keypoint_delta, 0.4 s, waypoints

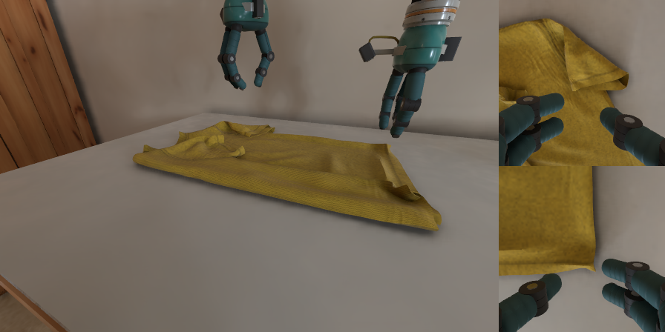R 263 91 361, 0 100 0, 39 0 92, 34, tips 0 -26 146, 12 25 147, -12 25 147. L -1 21 456, 3 100 6, 83 -6 56, 30, tips 0 24 146, 12 -23 146, -12 -23 147. Base. Head 24 26. Camera 947, 0 44 90, 100 0 0

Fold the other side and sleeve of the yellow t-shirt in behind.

R498512507501500505500500496t500500500i500500500m500500500 L501576519492503494495497476t500500500i500500500m500500500
